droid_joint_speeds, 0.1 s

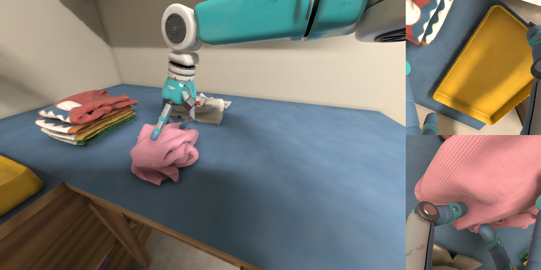R joints 81 8 -73 59 79 -72 0, 504 76 56, 7 20 -98, 41 89 21, 22, tips 0 -18 123, 92 0 112, 0 18 123, -96 0 109. L joints 64 88 -32 109 -73 112 -79, 380 411 318, 0 0 -100, -51 -86 0, 126, tips 0 73 123, 93 0 112, 0 -72 123, -93 0 112. Torso joints 435. Base. Head 0 34. Camera 165 0 246, 83 0 -56, 0 -100 0

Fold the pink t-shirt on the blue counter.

[0.00, 0.00, 0.00, 0.00, 0.00, 0.00, 0.00, 0.90, 0.000, 0.000, 0.000, 0.000, 0.000, 0.000, 0.000, 0.000, 0.000, 0.000, 0.000, 0.000, 0.00, 0.00, 0.00, 0.00, 0.00, 0.00, 0.00, 0.00, 0.000, 0.000, 0.000, 0.000, 0.000, 0.000, 0.000, 0.000, 0.000, 0.000, 0.000, 0.000, 0.000, 0.000, 0.000, 0.00, 0.00, 0.00]
